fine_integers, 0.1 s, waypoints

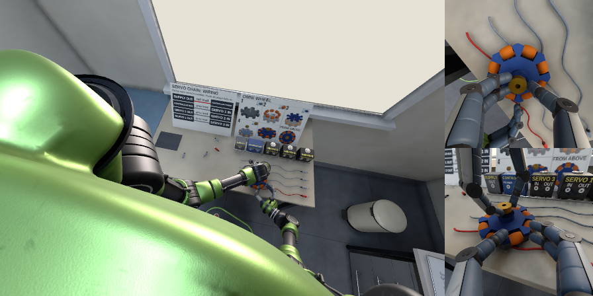R 403 -55 37, 77 56 -32, 60 -80 6, 34, tips 0 -26 146, 12 25 147, -12 25 146. L 437 2 60, 0 1 -100, 97 -24 0, 23, tips 0 20 145, 12 -20 146, -12 -19 146. Base. Camera 84 32 1017, 38 23 -90, 52 -85 0
40316,-5515,3689,-21790,-7796,-16002,3400,0,-2613,14571,1151,2505,14709,-1152,2488,14621,43660,213,6034,-24644,-19382,-15,2252,0,2022,14533,1152,-1957,14644,-1151,-1922,14618,0,0,0

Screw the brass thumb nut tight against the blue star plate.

40274,-5463,3336,-21895,-7962,-15899,3400,0,-2665,14560,1151,2408,14631,-1151,2454,14627,43692,331,6121,-17622,-25921,1,2941,0,2329,14531,1151,-2322,14642,-1151,-2219,14615,47,18,2
